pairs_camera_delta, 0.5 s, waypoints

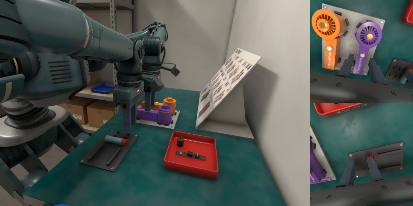R -73 61 509, -4 93 37, -27 35 -90, 30. L -19 9 640, -4 93 37, -27 34 -90, 38. Base. Camera 1114, 4 -93 -37

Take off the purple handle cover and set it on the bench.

R: position x=+0 y=+0 z=+0 rotation rx=-0.1 ry=+0.0 rz=+0.0 | L: position x=-2 y=+23 z=+9 | base forward=+0 left=+0 turn_left=+0.0
